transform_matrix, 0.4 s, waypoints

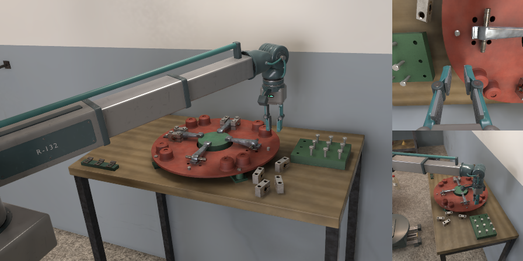R 815 -432 913, 0 0 -100, 0 100 0, 22. Camera -374 -805 1468, 80 44 -41, 44 -89 -9
matrix: -1.000 -0.002 0.001 0.815 -0.002 1.000 0.002 -0.432 -0.001 0.002 -1.000 0.913; gripper: 0.022

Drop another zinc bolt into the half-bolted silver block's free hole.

matrix: -1.000 -0.001 0.000 0.776 -0.001 1.000 -0.002 -0.551 0.000 -0.002 -1.000 0.910
